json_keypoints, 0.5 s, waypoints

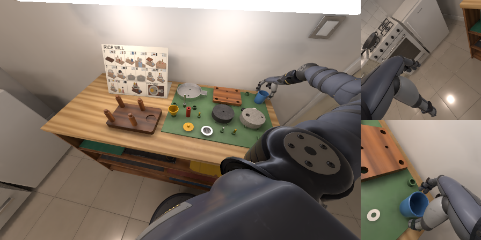R 318 -794 77, 0 0 -100, 96 -28 0, 74, tips 15 2 124, 24 91 126, 7 91 125, -10 40 66, -22 39 60. L 300 499 201, 0 0 -100, -88 -48 0, 96, tips 15 12 123, 21 -106 124, 4 -106 125, -13 -107 122, -28 -104 102. Base. Head -34 52. Camera 113 -42 554, 52 -35 -78, -56 -83 0
{"right": {"points": [317.7, -793.8, 197.3, 272.6, -781.0, 77.2, 362.7, -806.8, 77.3], "thumb": [14.8, 2.3, 124.2], "index": [23.6, 90.7, 125.7], "middle": [6.5, 91.1, 125.3], "ring": [-9.8, 40.1, 65.6], "little": [-21.6, 38.9, 59.6]}, "left": {"points": [300.1, 499.7, 320.5, 249.1, 471.3, 200.7, 350.7, 527.2, 200.3], "thumb": [15.1, 12.0, 123.1], "index": [21.1, -105.7, 124.2], "middle": [4.0, -106.2, 125.3], "ring": [-12.5, -106.9, 121.5], "little": [-28.1, -104.4, 102.2]}, "base": [0.0, 0.0, 0.000], "head": [-0.589, 0.900]}

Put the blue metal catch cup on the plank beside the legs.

{"right": {"points": [317.6, -793.7, 188.1, 281.2, -783.6, 68.0, 354.2, -804.4, 68.2], "thumb": [14.8, 14.3, 124.2], "index": [23.6, 82.2, 125.7], "middle": [6.5, 81.1, 125.3], "ring": [-9.8, 40.1, 65.5], "little": [-21.2, 39.3, 59.3]}, "left": {"points": [300.0, 500.0, 320.4, 249.0, 471.6, 200.6, 350.6, 527.6, 200.3]}}
